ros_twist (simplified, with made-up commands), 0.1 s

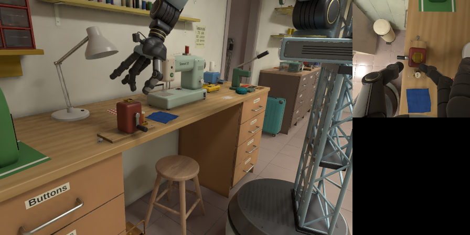R 615 481 173, 13 42 -90, 96 -28 1, 38, tips 0 -32 176, 30 123 159, 0 29 178, -30 124 157. Camera 205 1169 327, 35 -88 -32, -93 -38 3

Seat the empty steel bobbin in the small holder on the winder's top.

twist: {linear: {x: 0.080, y: 0.198, z: -0.030}, angular: {x: -0.32, y: 0.17, z: 0.01}}
gripper: {position: 0.038}
thumb: {thumb_x: 0.000, thumb_y: 0.000, thumb_z: 0.000}
index: {index_x: 0.000, index_y: 0.000, index_z: 0.000}
middle: {middle_x: 0.000, middle_y: 0.000, middle_z: 0.000}
ring: {ring_x: 0.000, ring_y: 0.000, ring_z: 0.000}
